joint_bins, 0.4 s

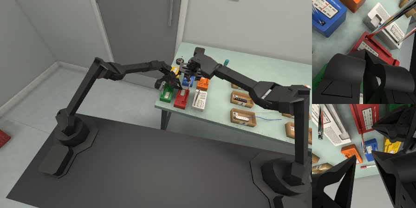R joints 52 37 58 -23 73 64, 470 -65 950, 42 -6 -90, 13 99 0, 32. L joints 40 50 61 44 51 126, 473 -16 848, -5 -67 -74, -94 -23 26, 0. Camera -136 15 1497, 57 12 -81, 21 -98 0

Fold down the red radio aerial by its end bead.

127 131 125 128 127 128 124 130 131 125 119 128 127 0
